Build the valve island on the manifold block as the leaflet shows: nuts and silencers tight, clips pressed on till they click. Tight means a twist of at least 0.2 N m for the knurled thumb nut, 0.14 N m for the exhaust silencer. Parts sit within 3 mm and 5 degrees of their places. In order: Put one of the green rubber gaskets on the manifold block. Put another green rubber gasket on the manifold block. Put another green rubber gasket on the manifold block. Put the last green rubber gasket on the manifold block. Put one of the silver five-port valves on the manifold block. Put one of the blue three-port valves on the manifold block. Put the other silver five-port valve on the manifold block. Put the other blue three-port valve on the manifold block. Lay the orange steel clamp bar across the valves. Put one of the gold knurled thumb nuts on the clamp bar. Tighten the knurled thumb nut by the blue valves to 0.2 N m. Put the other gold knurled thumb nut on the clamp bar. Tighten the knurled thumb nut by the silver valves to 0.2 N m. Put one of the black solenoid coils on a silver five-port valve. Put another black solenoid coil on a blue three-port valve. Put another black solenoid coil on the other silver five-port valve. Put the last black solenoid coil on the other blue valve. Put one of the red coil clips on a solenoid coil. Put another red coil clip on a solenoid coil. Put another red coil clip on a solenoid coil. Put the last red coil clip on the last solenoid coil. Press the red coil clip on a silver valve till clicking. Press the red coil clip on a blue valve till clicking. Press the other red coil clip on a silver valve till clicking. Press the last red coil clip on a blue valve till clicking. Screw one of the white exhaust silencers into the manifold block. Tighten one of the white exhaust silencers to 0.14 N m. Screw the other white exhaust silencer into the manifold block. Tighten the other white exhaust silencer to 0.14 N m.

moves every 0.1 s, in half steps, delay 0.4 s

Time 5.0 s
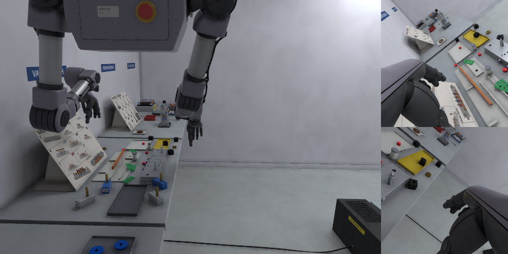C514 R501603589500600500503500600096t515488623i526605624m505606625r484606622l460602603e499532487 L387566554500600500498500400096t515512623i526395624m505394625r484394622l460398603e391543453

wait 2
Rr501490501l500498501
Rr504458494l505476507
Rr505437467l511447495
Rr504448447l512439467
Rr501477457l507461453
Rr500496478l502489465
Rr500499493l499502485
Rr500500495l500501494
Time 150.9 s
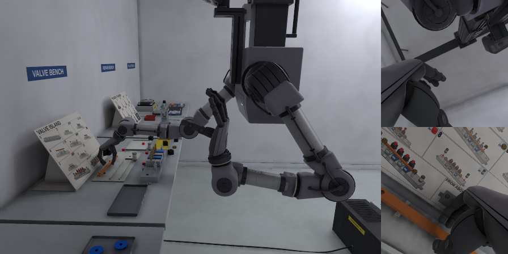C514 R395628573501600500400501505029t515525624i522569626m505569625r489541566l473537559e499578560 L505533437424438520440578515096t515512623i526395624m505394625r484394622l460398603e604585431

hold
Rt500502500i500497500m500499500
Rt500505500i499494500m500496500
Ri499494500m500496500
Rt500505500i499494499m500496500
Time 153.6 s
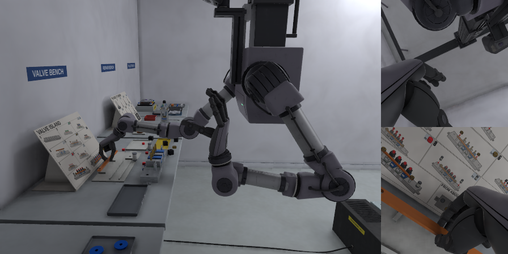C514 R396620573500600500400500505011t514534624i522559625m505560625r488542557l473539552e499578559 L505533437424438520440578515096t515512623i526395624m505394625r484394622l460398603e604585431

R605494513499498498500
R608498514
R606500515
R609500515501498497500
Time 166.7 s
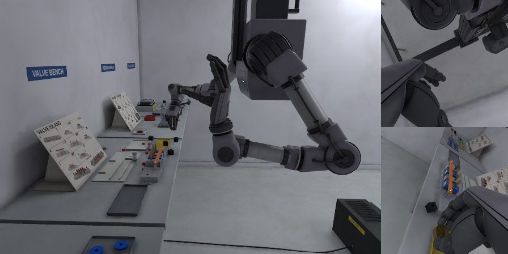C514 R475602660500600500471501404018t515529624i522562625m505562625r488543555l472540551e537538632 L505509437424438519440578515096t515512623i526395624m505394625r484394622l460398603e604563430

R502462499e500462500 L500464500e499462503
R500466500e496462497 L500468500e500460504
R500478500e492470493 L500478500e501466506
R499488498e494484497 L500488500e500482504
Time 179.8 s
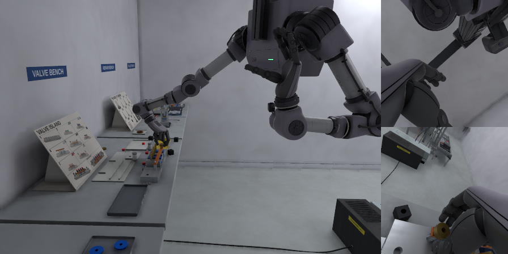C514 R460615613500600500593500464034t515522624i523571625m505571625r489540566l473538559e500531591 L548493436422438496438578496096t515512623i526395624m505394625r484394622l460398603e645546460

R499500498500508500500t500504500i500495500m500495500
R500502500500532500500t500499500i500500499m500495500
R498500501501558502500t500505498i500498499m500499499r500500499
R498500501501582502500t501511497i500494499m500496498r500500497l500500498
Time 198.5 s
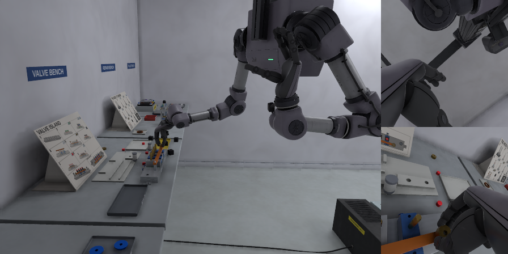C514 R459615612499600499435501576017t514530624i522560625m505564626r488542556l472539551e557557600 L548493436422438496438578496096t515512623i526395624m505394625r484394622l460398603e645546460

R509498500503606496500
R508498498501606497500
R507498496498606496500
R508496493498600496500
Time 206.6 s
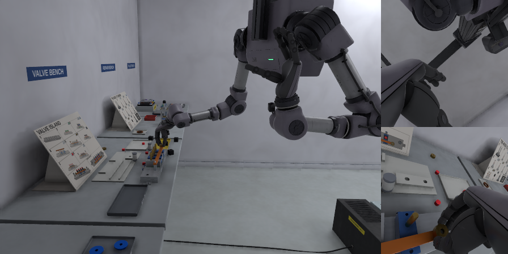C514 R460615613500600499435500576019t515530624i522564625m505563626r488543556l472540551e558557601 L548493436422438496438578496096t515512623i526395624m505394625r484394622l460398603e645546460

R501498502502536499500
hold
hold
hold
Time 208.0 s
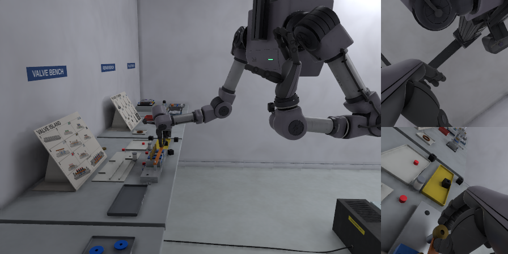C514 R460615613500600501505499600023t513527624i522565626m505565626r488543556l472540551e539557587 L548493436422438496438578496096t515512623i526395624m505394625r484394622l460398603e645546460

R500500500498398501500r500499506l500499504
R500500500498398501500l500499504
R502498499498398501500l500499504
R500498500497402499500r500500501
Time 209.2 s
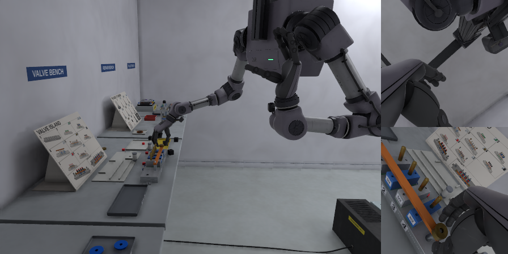C514 R460615613500600502410501456035t514522624i523571626m505571625r489540566l473538559e558541628 L548493436422438496438578496096t515512623i526395624m505394625r484394622l460398603e645546460

hold
hold
R502500499i500499500
R502500499498498501500t501504500i500495500m500496500
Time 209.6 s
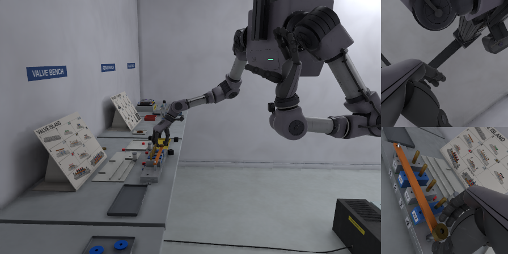C514 R460615613500600501417500444035t514522624i523571626m505571625r489540566l473538559e555538630 L548493436422438496438578496096t515512623i526395624m505394625r484394622l460398603e645546460

Ri499494500
Rt500504500i499494500m500495500
Rt500504500i499494499m500495500
R497500499i499494499m500495500
Rt500503500i500499499m500495500
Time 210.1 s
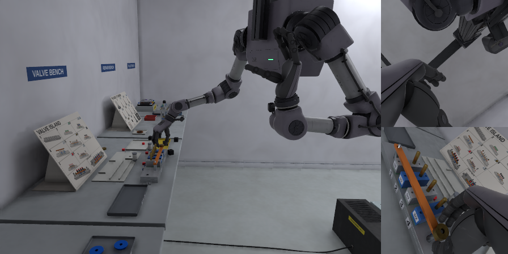C514 R460615613500600500417500444031t515523624i522569626m505570625r489540566l473538559e555538630 L548493436422438496438578496096t515512623i526395624m505394625r484394622l460398603e645546460

R500500500500502500500t500499500m500495500
R500500500m500495500
R500500500500502500500t500506499i500497500m500498499
R500500500499516498500t502521494i499491498m500493496r500500498l500500498
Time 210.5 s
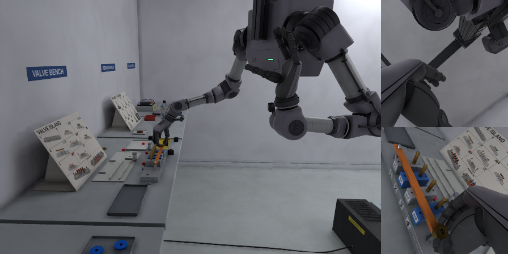C514 R460615613500600500417500444022t515527624i522564625m505563625r489540566l473538559e555538630 L548493436422438496438578496096t515512623i526395624m505394625r484394622l460398603e645546460

R500500500499532498500t502523493i499490497m500492495r500500497
R500500500500542500500t503524491i499489496m500490495l500500497
R500500500501550502500t504527490i499487495m500488494r500500497
R498500501501554502500t506530488i499486495m500487494r500500497l500500498
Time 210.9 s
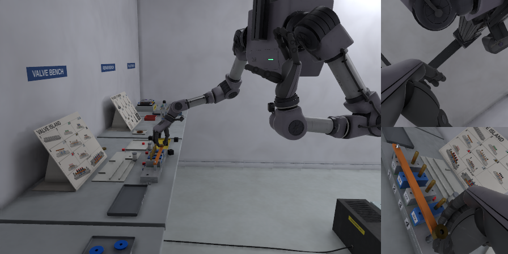C514 R459615613500600500416500446020t515527624i522564625m505561625r489540566l473538559e555539630 L548493436422438496438578496096t515512623i526395624m505394625r484394622l460398603e645546460

R498500501502552499500t507533486i499484494m500485493l500500498
R498500501502552499500t509534485i499484494m500484492r500500497l500500498
R498500501501554502500t510534485l500501498
R499500503501554502500r500501497l500501498
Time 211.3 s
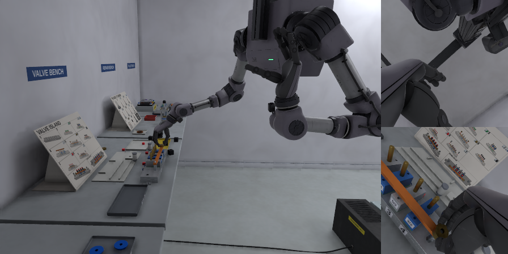C514 R460616613500600499403500477017t512530623i522562625m505560624r489540562l473538556e560542626 L548493436422438496438578496096t515512623i526395624m505394625r484394622l460398603e645546460

R499500503502554499500
R499500503502554499500t513535484r500501498l500501498
R500500504500554500500
R501500502500554500500
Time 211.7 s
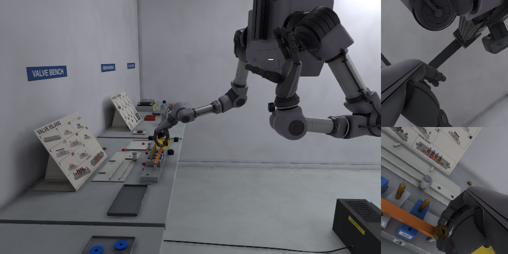C514 R460616613500600499402500517016t510530623i522561624m505561624r489540559l473539554e563549618 L548493436422438496438578496096t515512623i526395624m505394625r484394622l460398603e645546460

R496498497500552500500t514533485i498482493m500490495r500501499l500501499
R492498493500542500500i498480492m500498500
R490496494500530500500i498479491m500504503r500501499
R490496494500516500500
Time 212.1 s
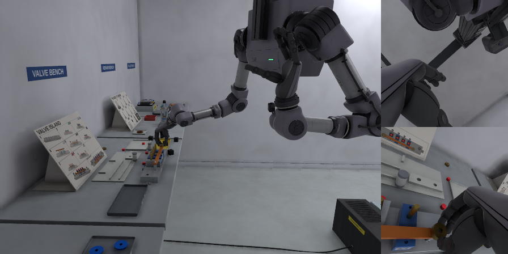C514 R461616614500600500416500555011t511532623i522562625m505554622r488541557l472540552e562554609 L548493437422438496438578497096t515512623i526395624m505394625r484394622l460398603e645546460

R490498494499506503500t515530485
Rt510533485i498479493m500492497
hold
Rt510531487i498481494
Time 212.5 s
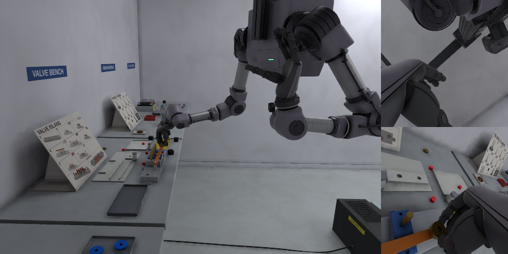C514 R461616614501600500435500576007t509535622i522563625m505549620r488542556l472541551e558557602 L548493437422438496438578497096t515512623i526395624m505394625r484394622l460398603e645546460

Rt510520492i499486495m500500499r500499502l500499502
R492498490t508500501i500499499m500514503r500499505l501497505
Rt507486503i501508500m500518504r500499507l500499506
R493498492497494499500t507483503i501509500m500518504r500500507l501498506
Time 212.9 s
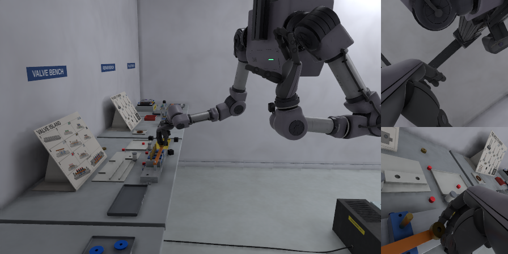C514 R461616614500600501436500577002t506538621i522562625m505548621r488543556l472541551e558557601 L548493437422438496438578497096t515512623i526395624m505394625r484394622l460398603e645546460

R493498492497472499500t509483502i501509500m500516502r500499505l500499504
R498500496500448500500t506491500i500504500m500508501r500499504
R504502503500426500500t502499500i500501500m500503501l500500501
R501500502500414500500i500499500
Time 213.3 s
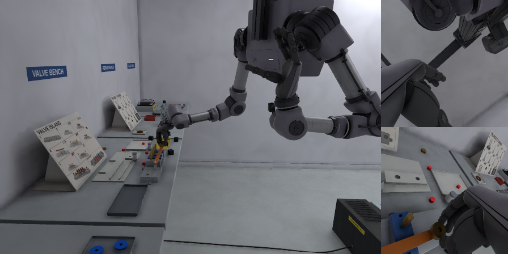C514 R461616614500600500436500577019t508531623i522566625m505562624r488541561l473538556e558557601 L548493437422438496438578497096t515512623i526395624m505394625r484394622l460398603e645546460

R498498501498424501500t499503500i500499500m500499500
R499498498498440501500i500499500
R502498499498466501500
hold
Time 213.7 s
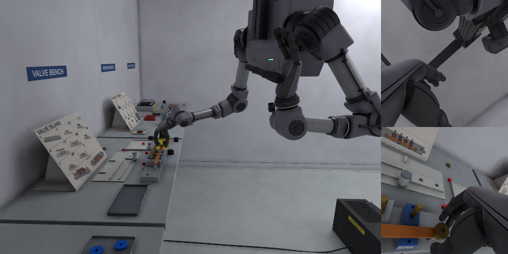C514 R460616613501600500409500542038t516520624i523573625m505572626r489540566l473537559e562554609 L548493436422438496438578496096t515512623i526395624m505394625r484394622l460398603e645546460

R500500500
hold
Rt500501500i500499500m500498500
Rt500504500i500495500m500495500
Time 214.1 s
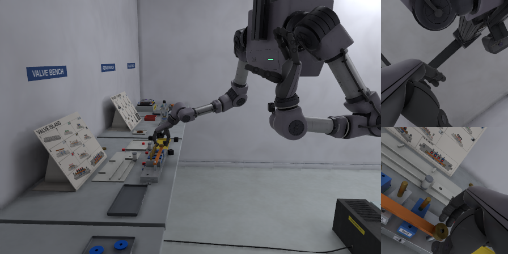C514 R460615613500600500400500507035t515522624i523572625m505571625r489540566l473537559e564548619 L548493436422438496438578496096t515512623i526395624m505394625r484394622l460398603e645546460

R498502501m500495500
Rt500504500i500495500m500495500
R497500499t500504500i500495500m500495500
Rt500504500i500495500m500495500
Rt500499500i500495500m500495500
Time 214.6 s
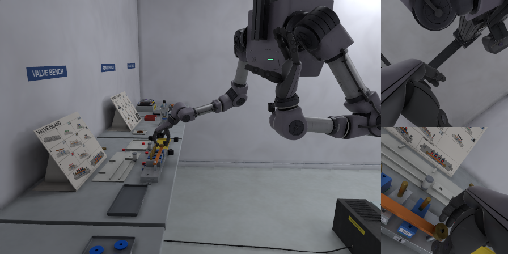C514 R460615613500600500400500507032t515523624i523570625m505569625r489540566l473537559e563548620 L548493436422438496438578496096t515512623i526395624m505394625r484394622l460398603e645546460

R498500501500502500500i500499500m500495500
Rm500497500
Rt501516496i499493498m500495497r500500498l500500499
Rt503530490i499486495m500490494r500500497l500500497
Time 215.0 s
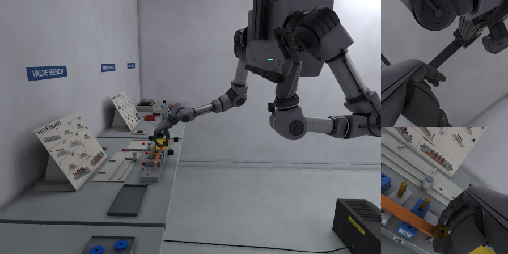C514 R460616613500600500400500507022t515527624i522564625m505563625r489540566l473537559e563548619 L548493436422438496438578496096t515512623i526395624m505394625r484394622l460398603e645546460

R500500500500508500500t503529490m500489494
R498500501500520500500i499486495r500500497
R498500501500536500500r500500497l500500498
R498498501500550500500t506530489i499485495m500487494l500500498
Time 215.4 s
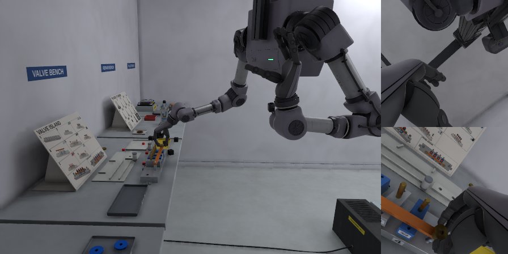C514 R459615613500600500400500508020t515526624i522562625m505560626r489540566l473537559e563548619 L548493436422438496438578496096t515512623i526395624m505394625r484394622l460398603e645546460

R501500502502558499500t508534486i499484494m500485493r500500497l500500498
R501500502502558499500t511537484i499483493m500483491l500501498
R501500502502558499500t513537484i499482493r500501497l500501498
R502500504502556499500t515537484m500483491r500501497l500501498
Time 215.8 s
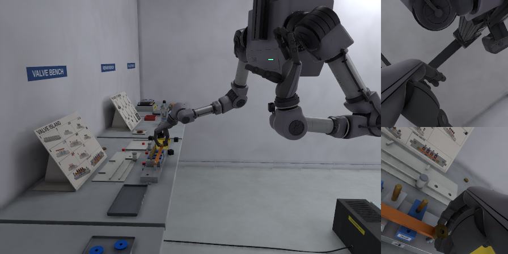C514 R460616613500600499403500523017t512528624i522561625m505560625r489540562l473537556e563550616 L548493436422438496438578496096t515512623i526395624m505394625r484394622l460398603e645546460

R500498500500542500500t517536484l500501498
R494498494498524501500i498480491m500492496r500501498
Rt515531485i498477490m500500501l500501499
R492498493500502500500
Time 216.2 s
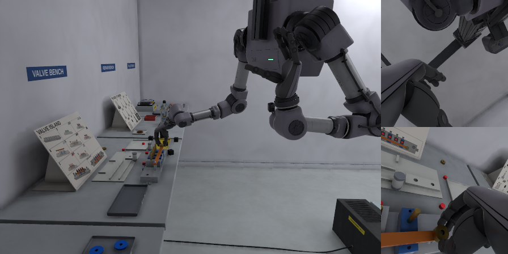C514 R460616613500600500421500562015t506530623i522561625m505558624r488541559l473538553e560555605 L548493436422438496438578496096t515512623i526395624m505394625r484394622l460398603e645546460

hold
Rt510530486i498481492m500495497r500501500l500501499
Rt509529487
Rt509521492i499488495m500502500r500500502l500500502
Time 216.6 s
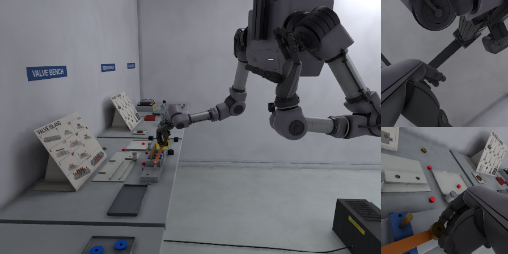C514 R461616614500600500436500577006t509534622i522562625m505549620r488542556l472539551e558557601 L548493437422438496438578497096t515512623i526395624m505394625r484394622l460398603e645546460

Rt508501500i500500499m500514504r500499505l500499504
Rt507488502i501508500m500517504r500497507l501498508
R490496494t507485503i501509500m500519505r500498508l501498506
Rt509485502i501509500m500514502l500499505
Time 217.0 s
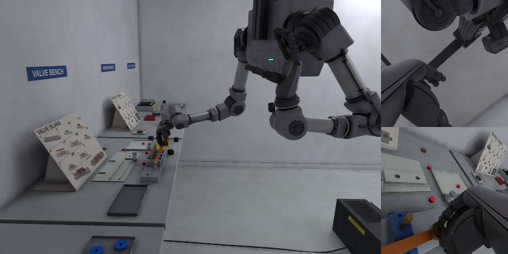C514 R461616614501600501436500577004t507536622i522562625m505548620r488543556l472540551e558557601 L548493437422438496438578497096t515512623i526395624m505394625r484394622l460398603e645546460

Rt507491501i500504500m500507501
Rt502499500l500500501
R500496500t499502500i500499500
R500476500
